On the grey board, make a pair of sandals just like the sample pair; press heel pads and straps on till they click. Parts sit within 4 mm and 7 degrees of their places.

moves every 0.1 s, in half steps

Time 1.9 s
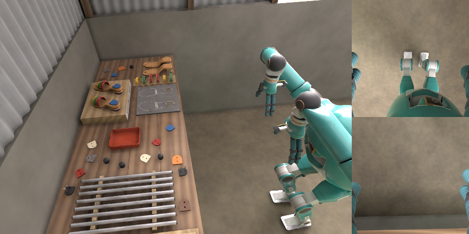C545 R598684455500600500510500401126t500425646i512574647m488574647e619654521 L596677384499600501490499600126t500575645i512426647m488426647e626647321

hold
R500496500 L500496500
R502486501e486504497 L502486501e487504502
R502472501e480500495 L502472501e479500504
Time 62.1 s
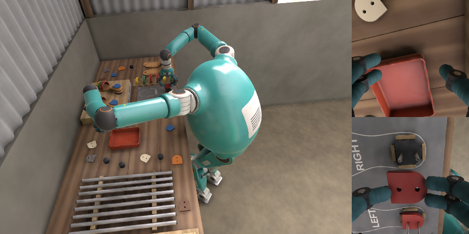C545 R472721551501600500600499508038t500469631i512524630m488524630e524649603 L381713456501600499511501599075t500546646i512455647m488455646e421641396

L401504428498406503500e500502500
L410524435499416502500e494504510
L426546449501432503500e487518515
R500500500 L453556466500456504500e488520514
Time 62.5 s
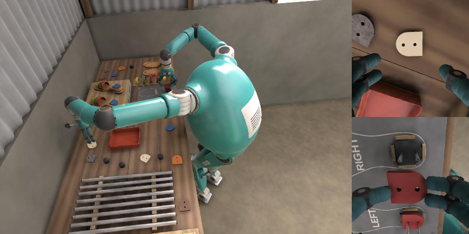C545 R471721551501600500600499508038t500469631i512524630m488524630e524649603 L363720443501600500454501589075t500546646i512455647m488455646e420644397

L479554484498480503500e493516508
L497532498
hold
hold
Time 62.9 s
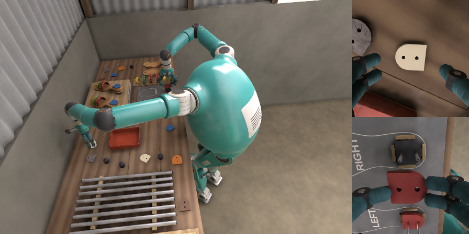C545 R472721551501600500600499508038t500469631i512524630m488524630e524649603 L362726442500600499450501587075t500546646i512455647m488455646e419646399

hold
R501494519497498505500
R503488536496496511500
R503494539496496511500
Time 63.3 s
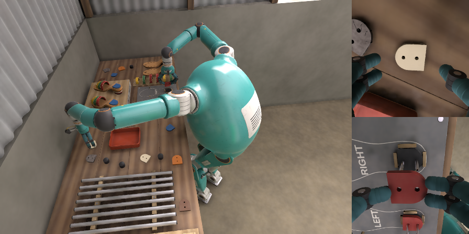C545 R472719555496600498599504510038t500469631i512524630m488524630e529648605 L362726442500600499450501587075t500546646i512455647m488455646e419646399

R501504531495496509500
R501510519497498505500
R500512509
R499514502
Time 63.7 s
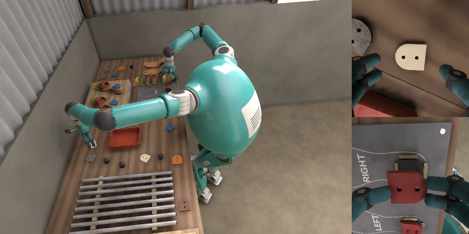C545 R472722559493600496599508511038t500469631i512524630m488524630e535650607 L362726442500600499450501587075t500546646i512455647m488455646e419646399

R500518500
R500530500
R500544500
R500552500
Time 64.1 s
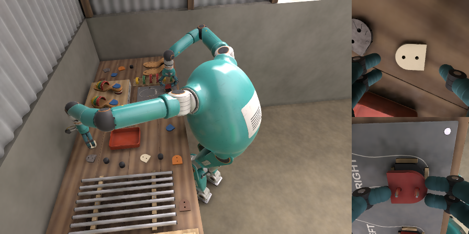C545 R472729559493600496599507511038t500469631i512524631m488524630e534653607 L362726442500600499450501587075t500546646i512455647m488455646e419646399

R500548500
R500528500
R500510500
hold
